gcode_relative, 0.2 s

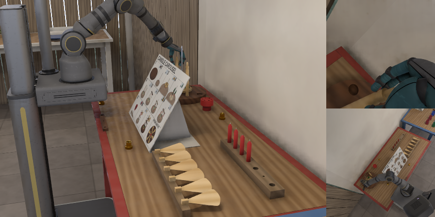R 572 220 159, 0 -1 -100, 100 -1 0, 21, tips 12 23 105, 21 56 105, 6 56 105. Base. Camera 36 -1609 594, 23 91 -34, 97 -25 -2

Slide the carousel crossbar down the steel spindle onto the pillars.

G91 G1 X0.0 Y0.0 Z0.0 A0.0 B0.0 C0.0 S21.3
